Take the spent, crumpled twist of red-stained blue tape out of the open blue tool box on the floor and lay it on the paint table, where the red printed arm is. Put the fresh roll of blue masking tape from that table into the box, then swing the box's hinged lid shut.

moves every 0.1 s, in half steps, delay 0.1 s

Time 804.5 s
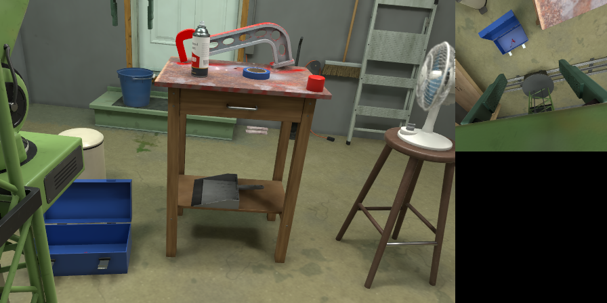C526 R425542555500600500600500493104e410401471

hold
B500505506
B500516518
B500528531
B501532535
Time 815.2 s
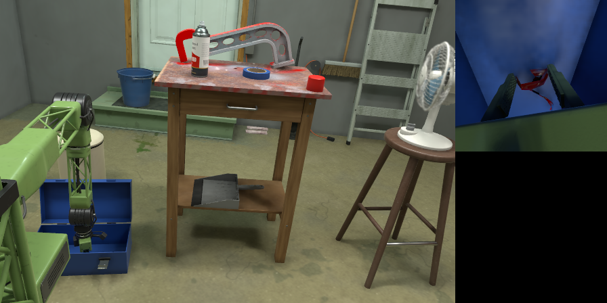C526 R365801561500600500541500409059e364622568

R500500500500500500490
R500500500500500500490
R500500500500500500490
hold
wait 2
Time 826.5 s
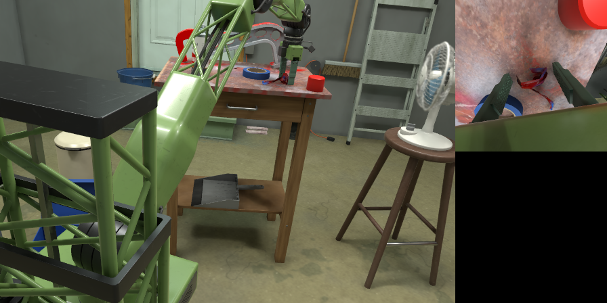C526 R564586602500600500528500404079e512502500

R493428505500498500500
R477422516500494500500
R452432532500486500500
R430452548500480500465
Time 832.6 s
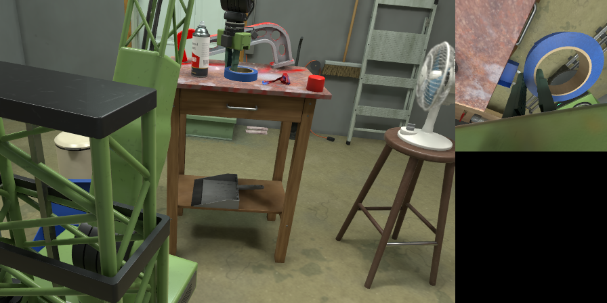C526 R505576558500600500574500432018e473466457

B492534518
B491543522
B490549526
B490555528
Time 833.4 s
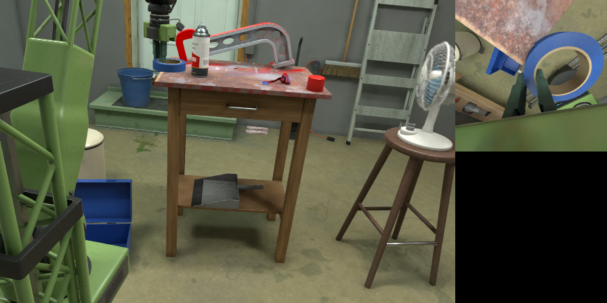C526 R434576567500600500583500444018e414466462

B497557529
B498551527
B499545523
B500537519
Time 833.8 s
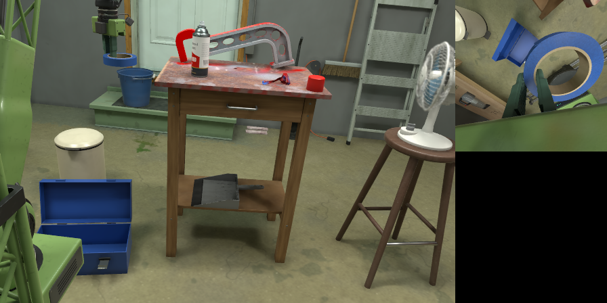C526 R393576570500600500588500452018e384466464

B501528514
B501518510
B500508504
hold
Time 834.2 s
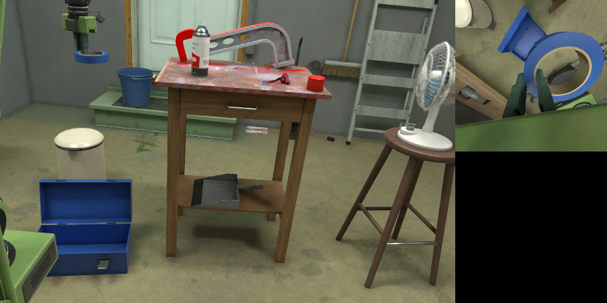C526 R374576571500600500589500455018e373466465

hold
hold
hold
R498518500500498500500
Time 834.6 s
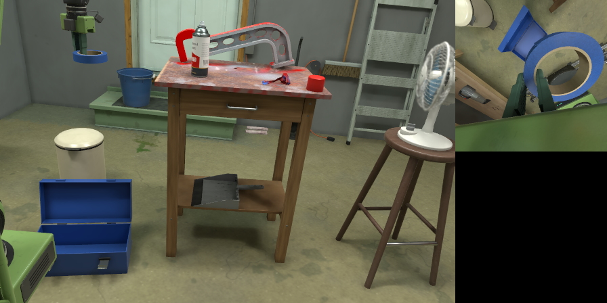C526 R375576571500600500589500455018e373466465

R494540499500496500500
R490566500500494500500
R488582498500490500500
R486596498500490500500
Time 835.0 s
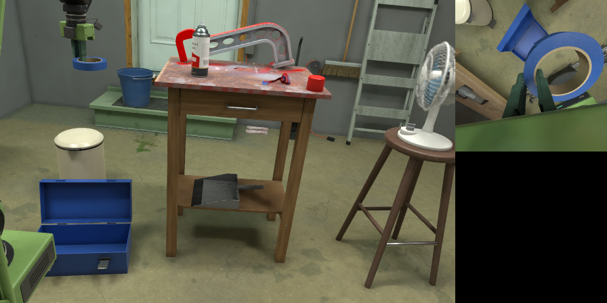C526 R373587571500600500591500459018e372468471

R486602499500490500500
R486604499500488500500
R484604499500488500500
R484604497500490500500
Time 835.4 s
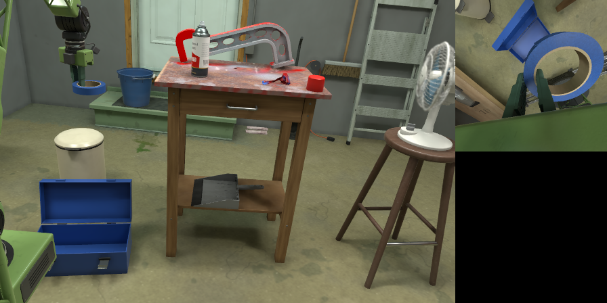C526 R370610570500600500594500467018e371474482

R484606497500490500500
R486604498500488498500
R486602499500488498500
R484604499500490500500
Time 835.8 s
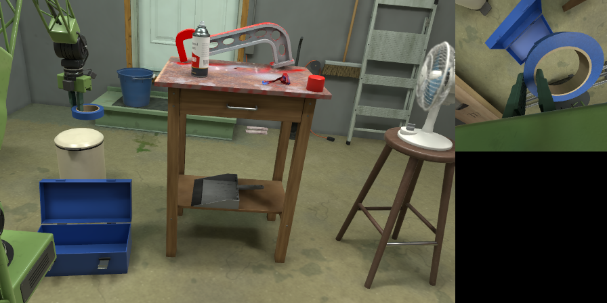C526 R367633570500600500597500475018e369483497

R484604497500488500500
R484604497500488500500
R486604499500490500500
R486604499500490500500
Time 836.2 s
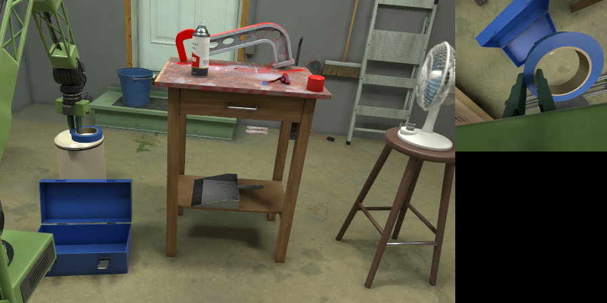C526 R363657570500600500599500484018e366496513

R486604499500488500500
R484604499500488500500
R484604497502490500500
R484604497502490500500
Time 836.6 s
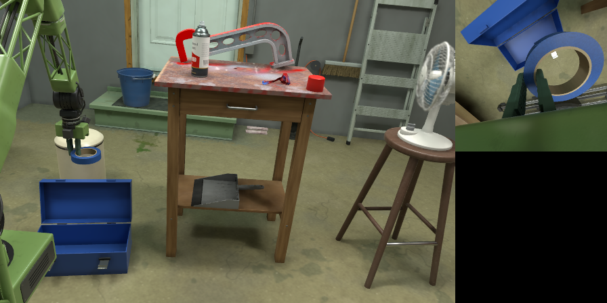C526 R360681569500600500600500492018e362512528

R486604498500488500500
R486604499500488500500
R486604499500488500500
R484604497500490498500
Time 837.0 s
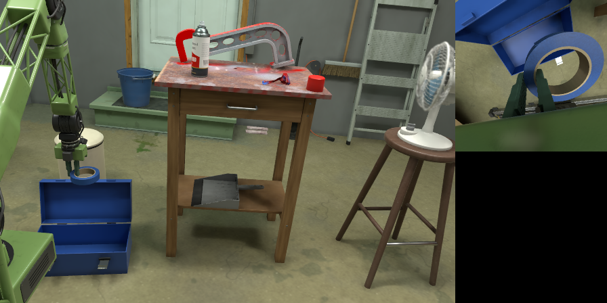C526 R356704569500600500600500501018e359531542

R484604497500490498500
R484604499500488500500
R486606499500490500500
R486604498502492500500
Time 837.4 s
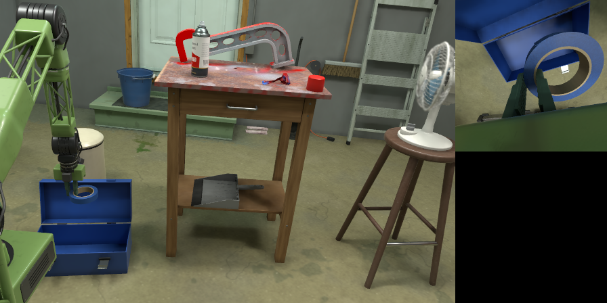C526 R353728569500600499600500510018e354553553

R486604499502494500500
R486604499
R486604499500498500500
R488598500
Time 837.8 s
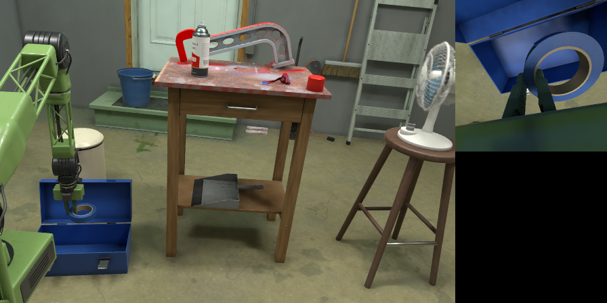C526 R350751568500600500599500513018e350576561

R492592499
R496588499
R498586500
R500586500
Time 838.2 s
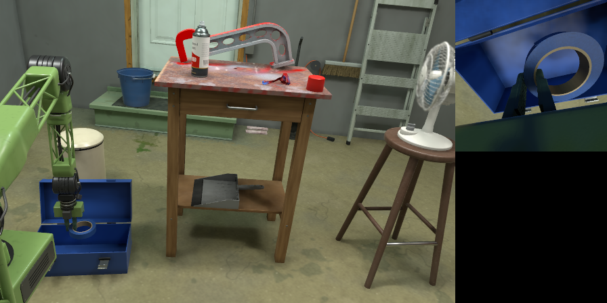C526 R348772568500600499599500514018e349596566

R500586500
R500582500
R500574500
R500560500
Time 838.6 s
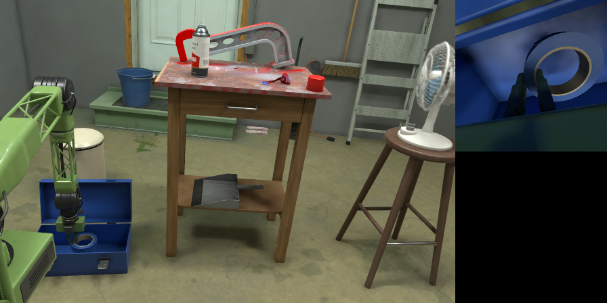C526 R348791568500600499599500514018e348614568

R500546500
R500534500
R500528500500498500500
R500514500
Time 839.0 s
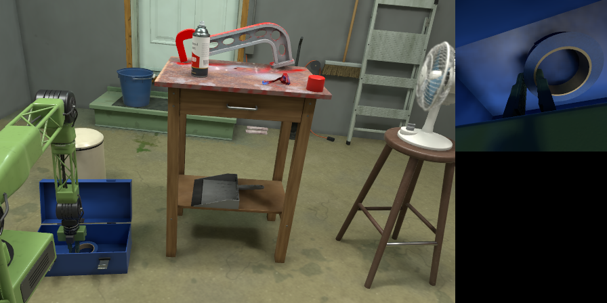C526 R348801568500600500599500514018e348623568

R500504500
R500500500
hold
hold
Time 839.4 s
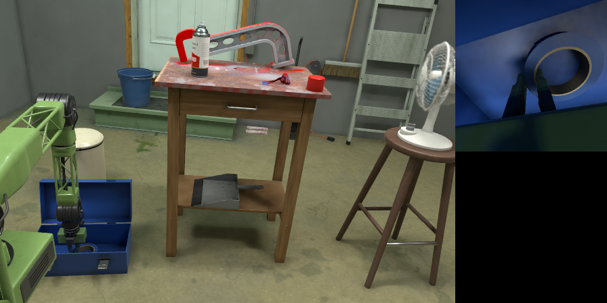C526 R348802568500600500599500515018e348623568

hold
R502500500
hold
hold
hold
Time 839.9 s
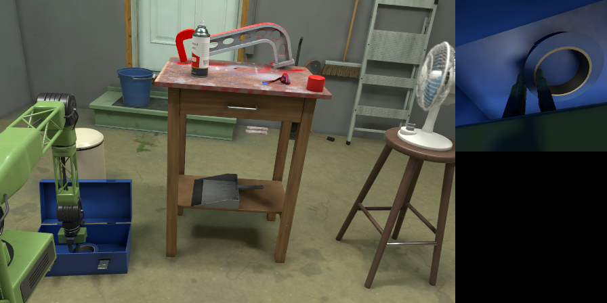C526 R349802568500600500599500515018e349623568

R500500500500500500521
hold
hold
hold
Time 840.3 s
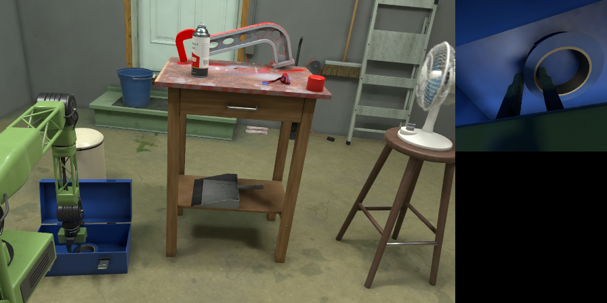C526 R349802568500600500599500515039e349623568

hold
hold
R500490498
R500472498
R500448500
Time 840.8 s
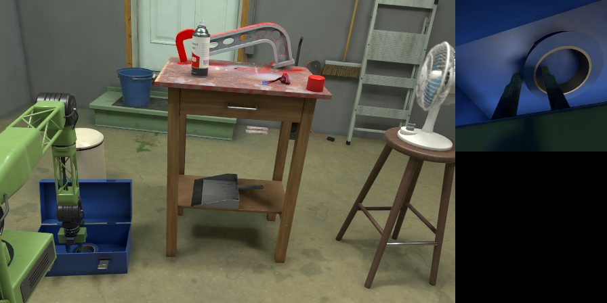C526 R349801568500600500599500515039e349620568

R500426500
R500408502
R500400500
R500396500500496498493
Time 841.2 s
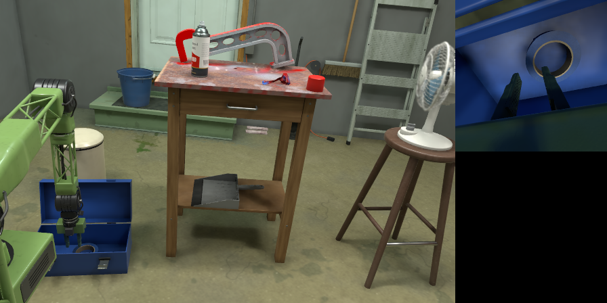C526 R349783568500600500599500515039e349601567

R500398500500488498500
R502404502500478500500
R504408509498470500500
R503412515498466500500
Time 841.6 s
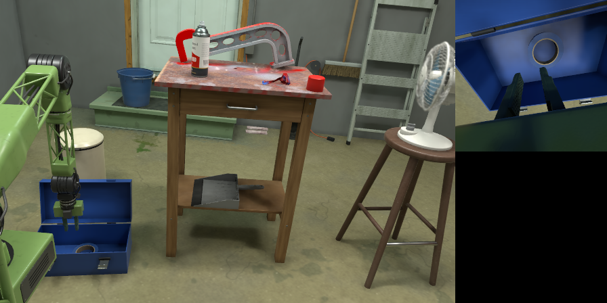C526 R349761568500600501596500527032e350580562

R502416521500466500500
R503420527500468500500
R503420537498466500500
R504424543496464499500
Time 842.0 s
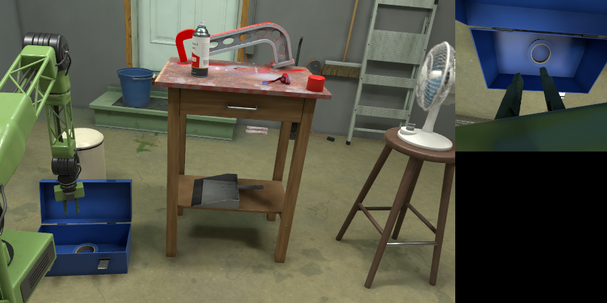C526 R350742574500600500586500551032e352562557

R504430545490466498500
R504436547486468499500
R503444549482470501500
R505450552479472502500
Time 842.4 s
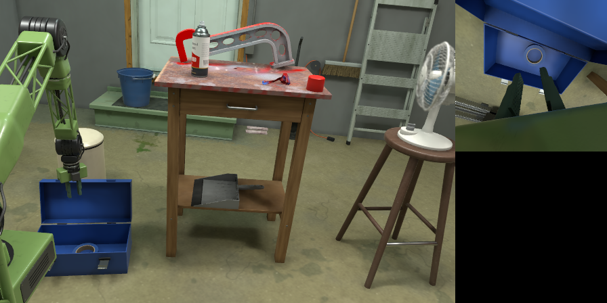C526 R350727584501600492570505571032e354553553

R502456555479470502500
R501460559479470502500
R501468563479472504500
R502478567481472507500
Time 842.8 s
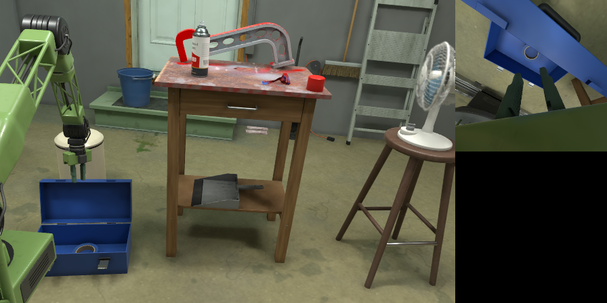C526 R351717597503597476552519583032e355556555

R504486570480472509500
R504496570480472509500
R502510567480472509500
R503524564480472511500
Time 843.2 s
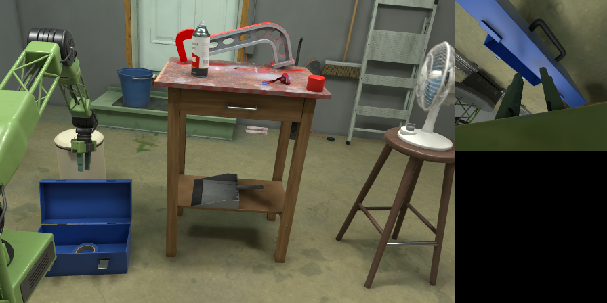C526 R351714612504593462531535588032e356572561

R504542556479474513500
R504556543479474513500
R503568527479474513500
R502574511479474515500
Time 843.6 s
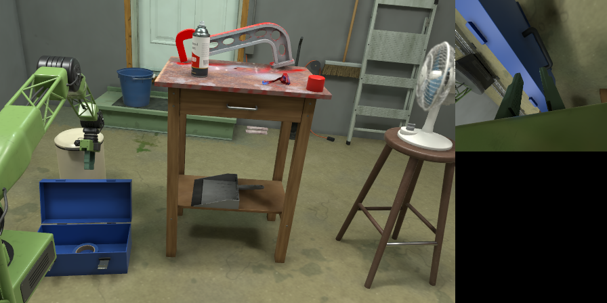C526 R352723623505586448509551585032e357600567

R504576499479476516500
R504576487481480513500
R504574476484490507500
R503566474487498502500
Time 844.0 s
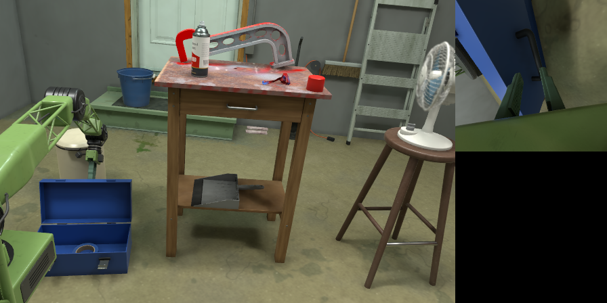C526 R353740622506577437490563577032e357625569

R502552478
R501532486498500500500
hold
hold
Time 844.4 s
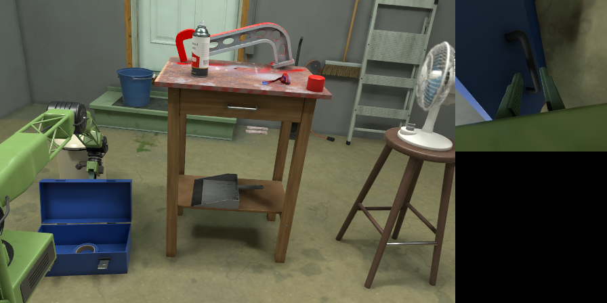C526 R353749618506574433489567573032e357632569

hold
hold
R500512490
R502524480
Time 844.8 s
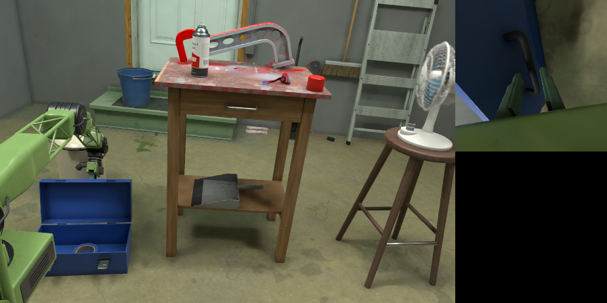C526 R353750618506574433489567574032e357632569

R503530474
R501530474
R500526476
R501520482
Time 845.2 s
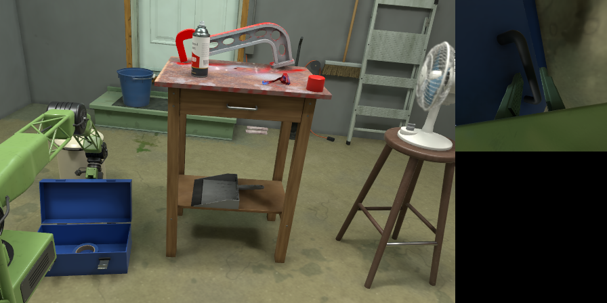C526 R353756612506574433489567574032e357632569

R502510490
R500504498
hold
R500500500500500500480
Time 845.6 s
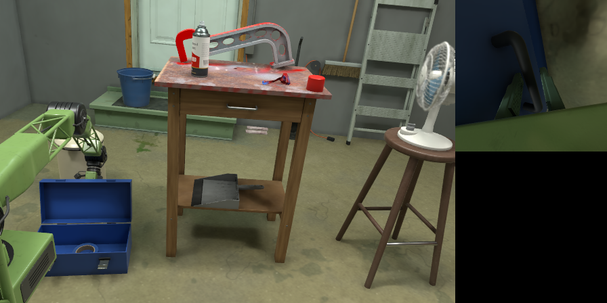C526 R354758610506574433489567574032e357632569

hold
hold
hold
hold
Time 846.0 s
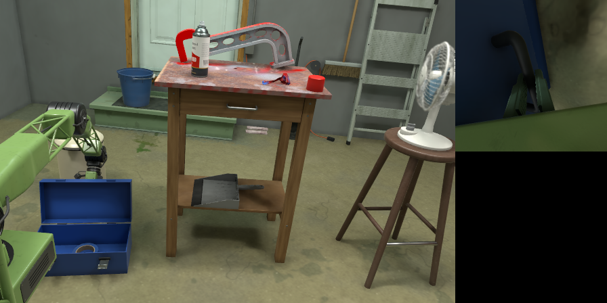C526 R354758610506574433489567574016e357631569

hold
R501494496504500501496
R502482486510500502500
R503470474514500501500
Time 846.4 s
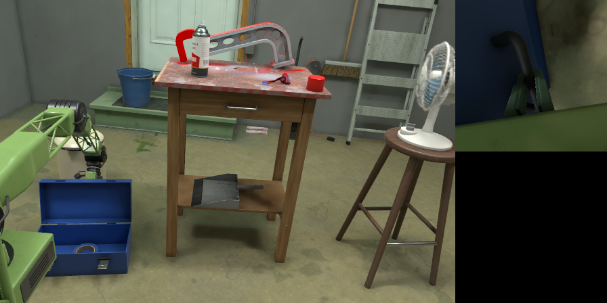C526 R354757609505577436489564576016e357625569

R505460462518498501500
R506460456520498502500
R508464455522500502500
R509472451522500502500
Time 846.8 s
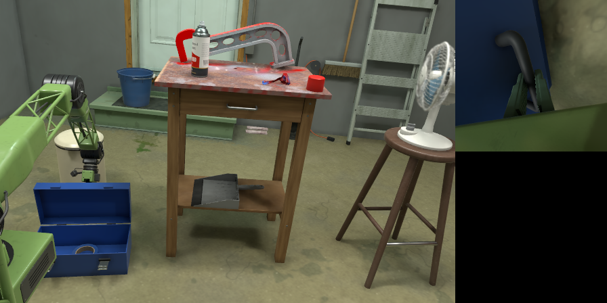C526 R355749600504586449488551585016e358599567

R508478447520500502500
R508486445520498502500
R508492445520500502500
R508500443520500502500
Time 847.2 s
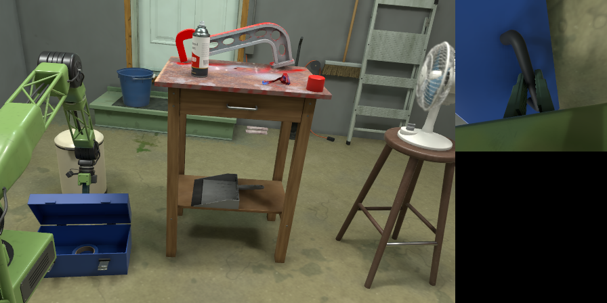C526 R357746588503594465487535593016e359581564

R508508443520500502500
R506516444518500501500
R506522446518500501500
R507526452518500501500
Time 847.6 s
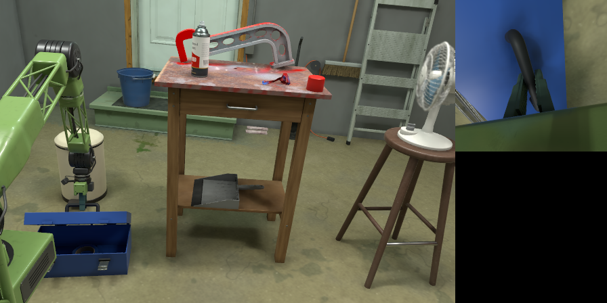C526 R359748576502598481486519597016e360573562

R506530458516500501500
R503528470514500501500
R502522480512500502500
R501518484508502501500
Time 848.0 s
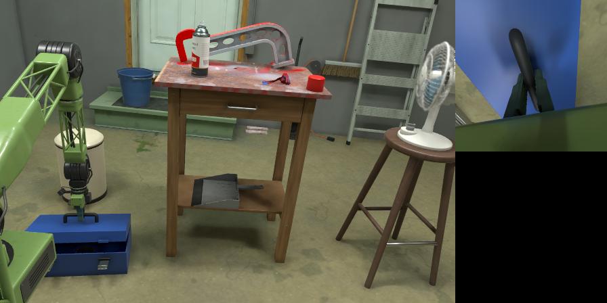C526 R360754568501600493485507599016e360576562

R502516486508500501500
R502516486506500501500
R502516488506500499500
R501512492504500499500
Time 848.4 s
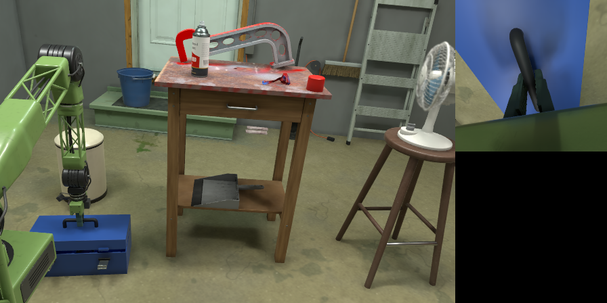C526 R360758565500600499485501599016e360579563

hold
hold
R500498500
hold
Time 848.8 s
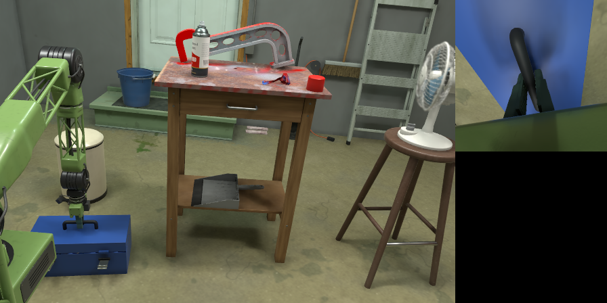C526 R361759564501600500485500599016e360579563

R500502500500500500526
hold
R500500500
hold
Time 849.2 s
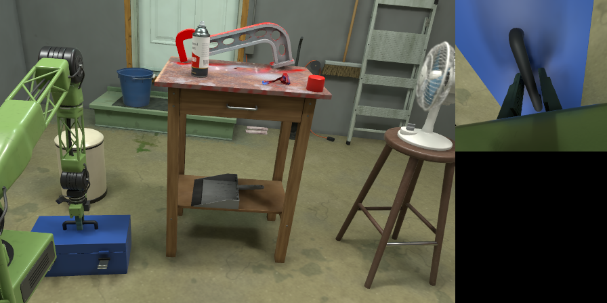C526 R361759564501600500485500599041e360580563

hold
hold
R500492500
R500474500
R500454500500500500540
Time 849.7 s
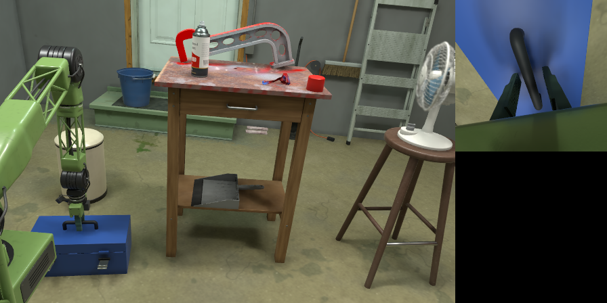C526 R361756564501600500485500599042e360577563

R500434500500500500540
R500420500500500500540
R500410500500500500540
R500410500500500500535
